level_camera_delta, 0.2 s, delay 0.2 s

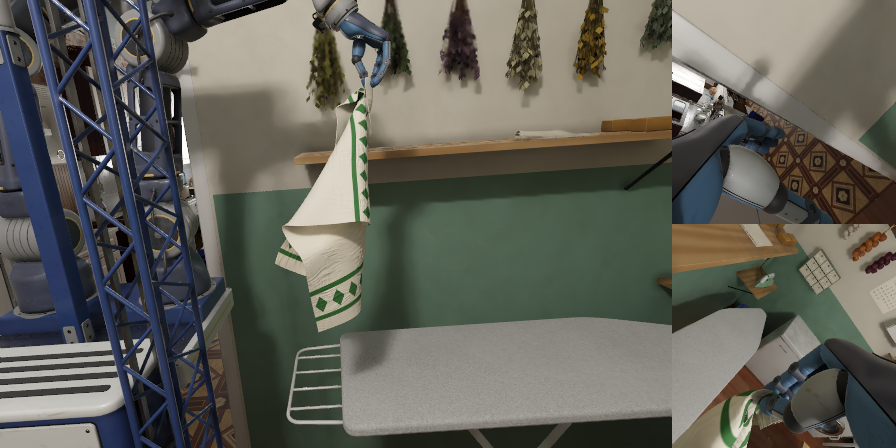R 79 -92 729, 1 100 0, 100 -1 1, 0, tips 12 26 103, 17 36 103, 4 35 104, -11 39 102. L -489 -205 1080, 0 100 0, 1 0 -100, 81, tips 13 10 103, 18 -89 104, 3 -89 105, -11 -90 102. Camera 1470, -2 24 97, 100 7 0

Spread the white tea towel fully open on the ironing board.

R489503503500500502500t506535481i497481488m501492495r500500500 L500500500500500500500
